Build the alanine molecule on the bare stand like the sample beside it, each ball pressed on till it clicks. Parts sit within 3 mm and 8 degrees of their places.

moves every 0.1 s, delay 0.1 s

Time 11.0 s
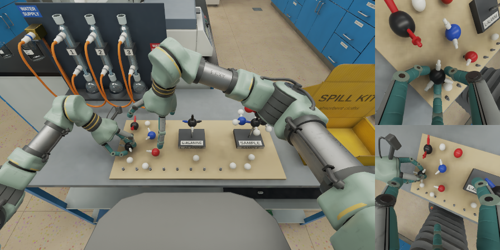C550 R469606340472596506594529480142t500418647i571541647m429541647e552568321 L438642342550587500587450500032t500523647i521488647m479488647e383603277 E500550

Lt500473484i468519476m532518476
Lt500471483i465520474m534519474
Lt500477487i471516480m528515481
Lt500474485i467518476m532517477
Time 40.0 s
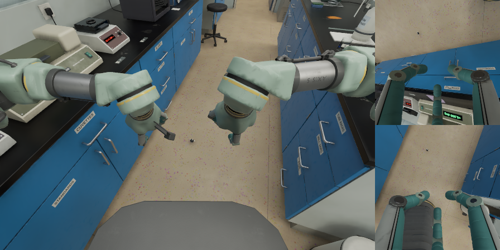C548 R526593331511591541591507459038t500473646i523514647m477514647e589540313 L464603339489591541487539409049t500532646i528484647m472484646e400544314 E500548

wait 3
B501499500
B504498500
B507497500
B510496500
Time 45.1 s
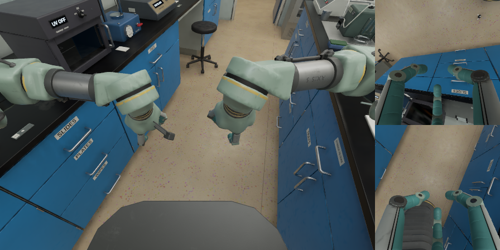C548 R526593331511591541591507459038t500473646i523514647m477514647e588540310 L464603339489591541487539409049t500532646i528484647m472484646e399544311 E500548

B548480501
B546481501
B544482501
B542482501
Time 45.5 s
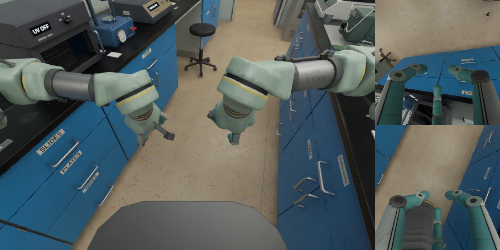C548 R526593331511591541591507459038t500473646i523514647m477514647e588540310 L463603339489591541487539409049t500532646i528484647m472484646e399544311 E500548

B540483501
B537484501
B535485501
B533486501
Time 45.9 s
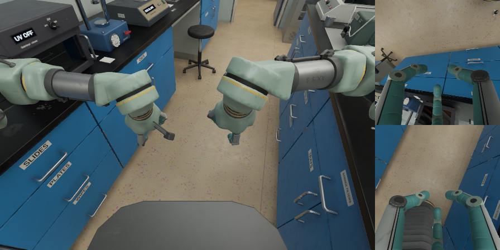C548 R526593331511591541591507459038t500473646i523514647m477514647e589540312 L463603339489591541487539409049t500532646i528484647m472484646e400544313 E500548

B530488501
B527489501
B525490501
B523490500
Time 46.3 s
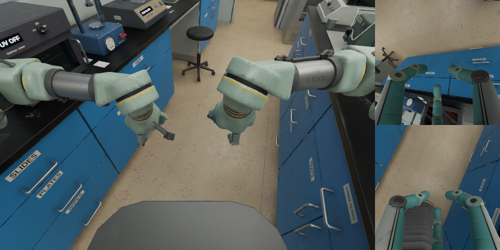C548 R526593331511591541591507459038t500473646i523514647m477514647e588540311 L463603339489591541487539409049t500532646i528484647m472484646e400544312 E500548

B520492500
B516493500
B513494501
B511495500
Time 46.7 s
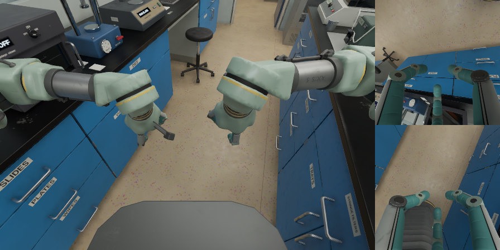C548 R526593331511591540591507459038t500473646i523514647m477514647e588540312 L463603339489591541487539409049t500532646i528484647m472484646e400544312 E500548

B509497500
B505498500
hold
hold
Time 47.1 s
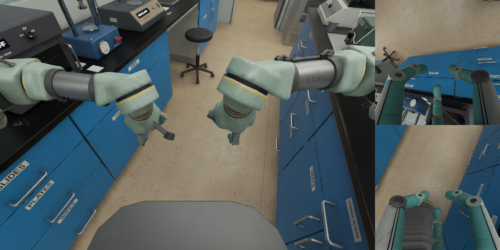C548 R526593331511591541591507459038t500473646i523514647m477514647e589540312 L463603339489591541487539409049t500532646i528484647m472484646e400544313 E500548

hold
L502506502499495497500e501506501
L504516508498489493500e501514501
L508532514496479486500e499531500
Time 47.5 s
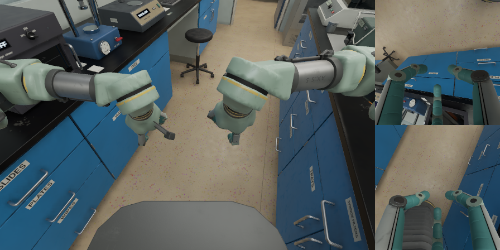C548 R526593331511591541591507459038t500473646i523514647m477514647e589540313 L464604340489591540490539409049t500532646i528484647m472484646e400545314 E500548

L510546518495471481500
L509557519493464478500e499558495
L506563519492461478500e500560492
L502567516492460479500
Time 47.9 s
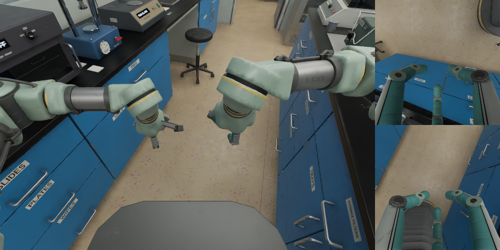C548 R526593331511591541591507459038t500473646i523514647m477514647e589540313 L467619345497595531528531409049t500532646i528484647m472484646e400557313 E500548

L499569512492460481500
L495570507493461484500
L491570503493462486500
L488569498493463488500e500547478
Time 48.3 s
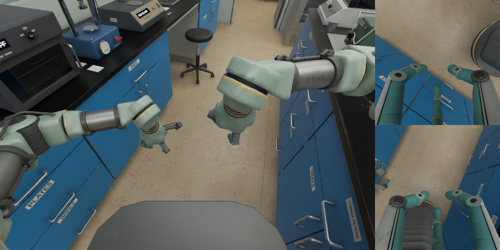C548 R526593331511591541591507459038t500473646i523514647m477514647e589540313 L467643350505597522571512431049t500532646i528484647m472484646e400577309 E500548

L486568494493464490500
L484567489493466492500
L482567486493468493500
L480565482493470495500
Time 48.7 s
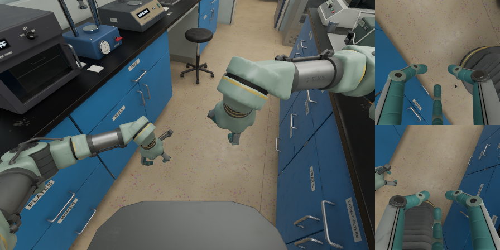C548 R526593331511591541591507459038t500473646i523514647m477514647e589540313 L462667348508598516594498465049t500532646i528484647m472484646e400593301 E500548

L478564478493471496500
L477562474494472497500e501529474
L476560470494473498500
L475557468495474499500
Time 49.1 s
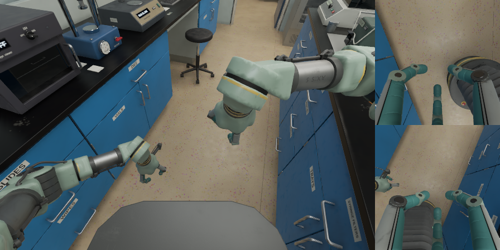C548 R526593331511591541591507459038t500473646i523514647m477514647e589540313 L454691339508599510600492503049t500532646i528484647m472484646e400608289 E500548

L474556465494475500500
L474554462495476501500
L473552459495477501500
L473549457495479502500
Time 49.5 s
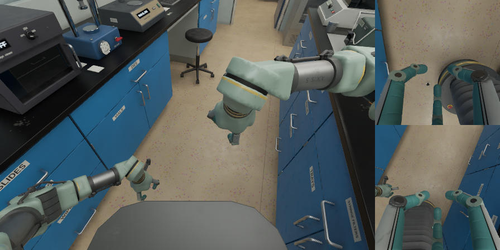C548 R526593331511591541591507459038t500473646i523514647m477514647e589540313 L445710327506600505595493532049t500532646i528484647m472484646e400616279 E500548

L472547455495479502500
L472544453495480503500
L472542450496481503500
L471540449496482504500e500514472
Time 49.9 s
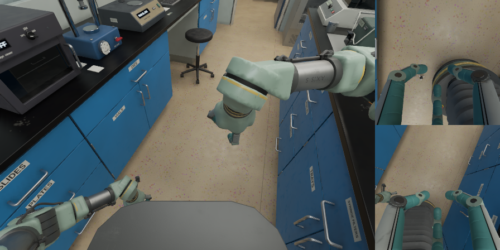C548 R526593331511591541591507459038t500473646i523514647m477514647e589540313 L436724314503600500586498551049t500532646i528484647m472484646e401621271 E500548

L471538447496482504500e500512473
L470535446496483505500
L471532444496483505500
L471530443496484505500
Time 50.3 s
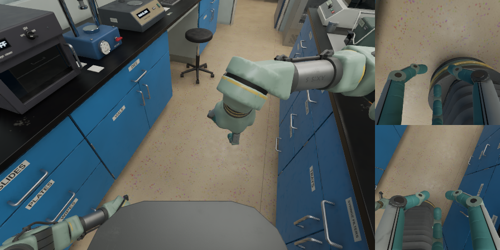C548 R526593331511591541591507459038t500473646i523514647m477514647e589540313 L426737296498600496573504568049t500532646i528484647m472484646e400626261 E500548

L471528441497484505500
L470525440497485505500
L470522439497486505500
L470520438496486506500
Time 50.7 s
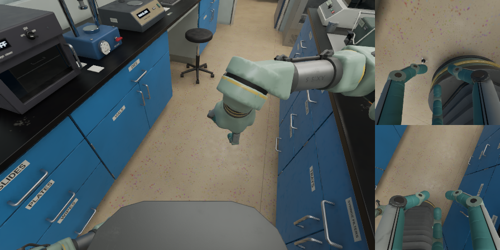C548 R526593332511591541591507459038t500473646i523514647m477514647e589540313 L416747276494599491559511580049t500532646i528484647m472484646e400629250 E500548

L470518437496487506500
L470515437497487506500
L470512437497488506500
L471509438497488506500
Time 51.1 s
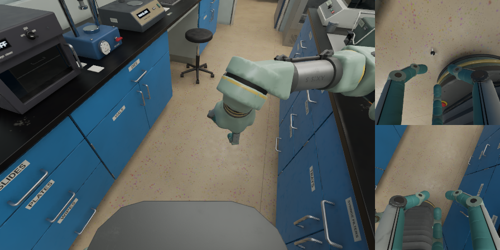C548 R526593332511591541591507459038t500473646i523514647m477514647e589540313 L405753255489598485545518587049t500532646i528484647m472484646e401631240 E500548

L473507441497489505500
L479505452498491504500
L484503465499494503500
L492501481
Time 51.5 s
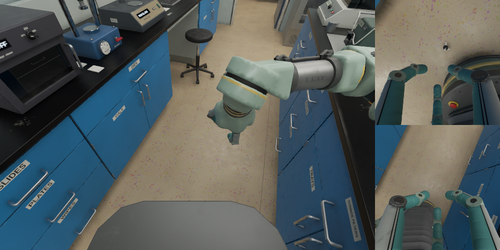C548 R526593332511591541591507459038t500473646i523514647m477514647e589540314 L397756237486597481533523592049t500532646i528484647m472484646e400631231 E500548

hold
hold
L500499499
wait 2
R501500499 L500500500
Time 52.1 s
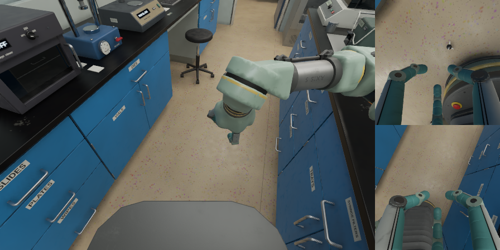C548 R526593332511591541591507459038t500473646i523514647m477514647e589540314 L395757233485597480531524592049t500532646i528484647m472484646e401631229 E500548

R501503499e500505500 L500503500e501504501
R501508499e500510500 L501507500e501509500
R501513499e500515500 L500513500e499515500
R500518499e500520500 L500518499e499520500
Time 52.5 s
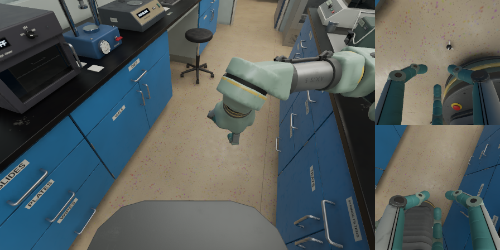C548 R526593332511591541591507459038t500473646i523514647m477514647e589540314 L395757234485597480531524592049t500532646i528484647m472484646e401631229 E500548

R500523499e500524500 L500523500e502525502
R500528499e500528500 L500528500e507529504
R501529499e500530500 L500530500e509530505
R501528499e500529500 L501528500e505529503
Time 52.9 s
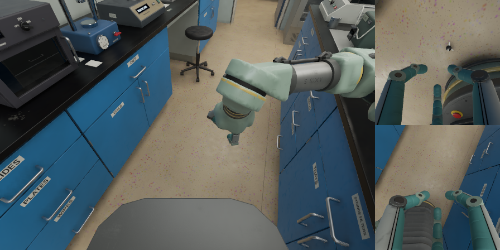C548 R526594332511591541591507459038t500473646i523514647m477514647e589540314 L395758234485597480531524592049t500532646i528484647m472484646e402631229 E500548

R501526499e500528500 L500526499e503528502
R501524499e500525500 L500524500500500501500e500525500
R500524499e500526500 L500524499e500526500
R500524499e500526500 L501525500e500526501
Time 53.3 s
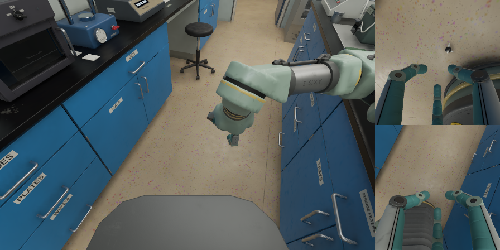C548 R526595332511591541591507459038t500473646i523514647m477514647e589540314 L395758234484597480531524592049t500532646i528484647m472484646e404632230 E500548

R500524499e500527500 L500524499e498526500
R501525499e500527500 L499525500e500527501
R501525499e501527500 L500524500e499526500
R501524499e501526500 L500524500e499526500
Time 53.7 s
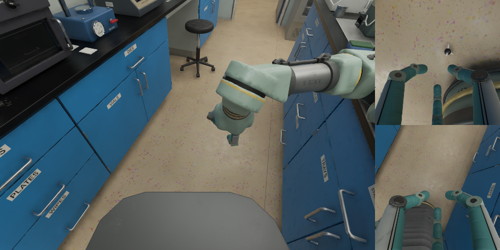C548 R526595332511591541591507459038t500473646i523514647m477514647e589540314 L395758234484597480531524592049t500532646i528484647m472484646e404632230 E500548

R501525499e500527500 L501525500e500526501
R500524499e500526500 L500525499e500526500
R500524499e500526500 L500525500e499526500
R500525499e500527500 L500525500e499527500
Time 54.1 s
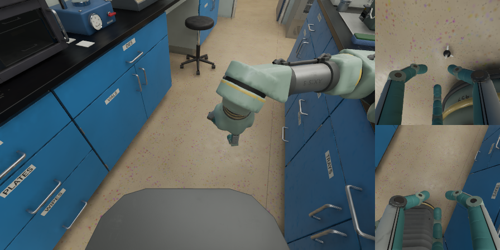C548 R526595332511591541591507459038t500473646i523514647m477514647e589540314 L395758234484597480531524592049t500532646i528484647m472484646e404632230 E500548

R501526499e500528500 L500526500e501527501
R501526499e500528500 L500525499e500527500
R501526499e500527500 L500525500e501527501
R500525499e500527500 L500525500e501526501
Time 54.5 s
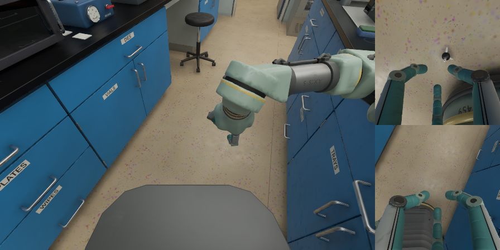C548 R526595332511591541591507459038t500473646i523514647m477514647e589541314 L395758234484597480531524592049t500532646i528484647m472484646e404633230 E500548

R500525499e500527500 L500525500e501527501
R500524499e500526500 L500525500e499526500
R501525499e500527500 L500525500e498526499
R501525499e500527500 L500526500e499527500
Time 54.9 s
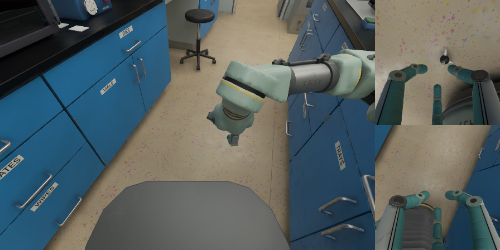C548 R526594332511591541591507459038t500473646i523514647m477514647e589541314 L395758234484597480531524592049t500532646i528484647m472484646e404633230 E500548

R501526499e500528500 L500526500e500528500
R500526499e500528500 L500526500e500527501
R500524499e500527500 L500524500e497526499
R500520499e500524500 L500520499e491523496
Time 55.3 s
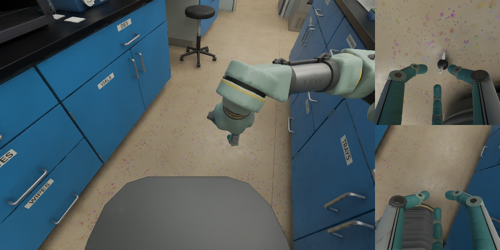C548 R526594332511591541591507459038t500473646i523514647m477514647e589540314 L395758234484597480531524592049t500532646i528484647m472484646e404631230 E500548

R501515499e500519499 L500515499e490518495
R501509499 L500509499e493511497
Le498505499
hold
